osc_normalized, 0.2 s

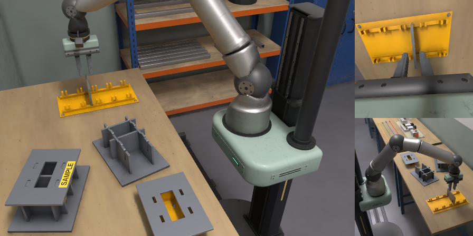R 511 -320 124, 0 0 -100, 100 -4 0, 22. Base. Camera 596 795 696, -29 -76 -59, -93 36 0

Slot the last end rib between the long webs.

[-0.001, -0.002, -0.024, 0.000, 0.000, 0.000, 0.60, 0.000, 0.000, 0.000]
